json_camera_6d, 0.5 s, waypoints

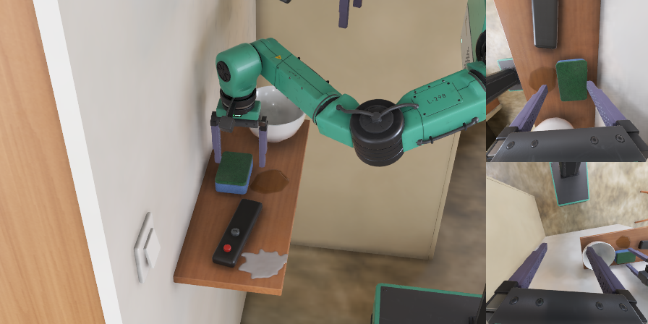R 226 -316 1601, 2 75 66, -42 61 -67, 80. L -6 -7 1555, 2 75 66, -99 -10 14, 80. Camera 2027, -2 -75 -66
{"right": {"position": [0.226, -0.316, 1.601], "rotation": [0.905, 0.269, -0.328, -0.424, 0.606, -0.673], "gripper": 0.080}, "left": {"position": [-0.006, -0.007, 1.555], "rotation": [-0.168, 0.657, -0.735, -0.986, -0.098, 0.138], "gripper": 0.080}}

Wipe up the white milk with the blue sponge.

{"right": {"position": [0.226, -0.317, 1.602], "rotation": [0.906, 0.269, -0.328, -0.424, 0.606, -0.673], "gripper": 0.080}, "left": {"position": [-0.018, 0.013, 1.577], "rotation": [-0.169, 0.655, -0.736, -0.985, -0.100, 0.138], "gripper": 0.080}}
